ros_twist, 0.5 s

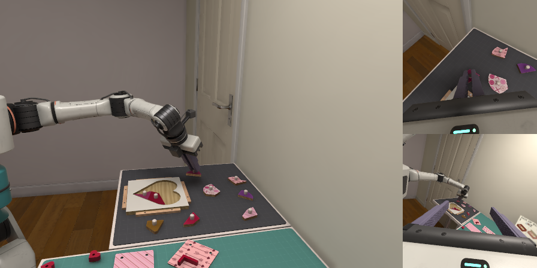R 403 -157 319, 30 95 -7, 92 -27 27, 128. L 541 525 58, 3 59 -81, 100 -4 1, 10. Base. Camera 974 -218 435, -46 84 -28, 87 49 3

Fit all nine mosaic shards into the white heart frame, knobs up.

right_twist: {linear: {x: 0.000, y: 0.000, z: 0.000}, angular: {x: 0.00, y: 0.00, z: 0.00}}
right_gripper: {position: 0.128}
left_twist: {linear: {x: 0.007, y: -0.039, z: 0.036}, angular: {x: 0.00, y: 0.01, z: -0.73}}
left_gripper: {position: 0.000}
cmd_vel: {linear: {x: 0.000, y: 0.000}, angular: {z: 0.000}}
